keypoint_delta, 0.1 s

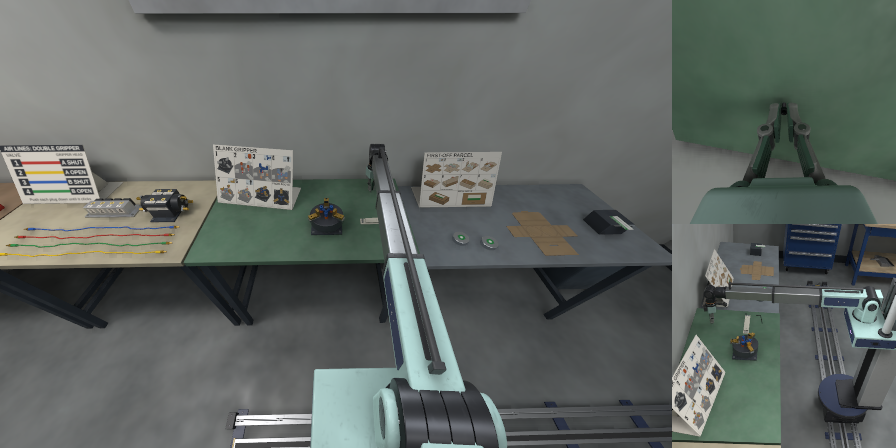R 201 789 1022, 0 100 1, -93 0 -36, 8. Base. Head -1 47. Camera 821, 0 73 68, 100 0 0

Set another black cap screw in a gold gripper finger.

R498484497496500499504500501 B500500500 E501500
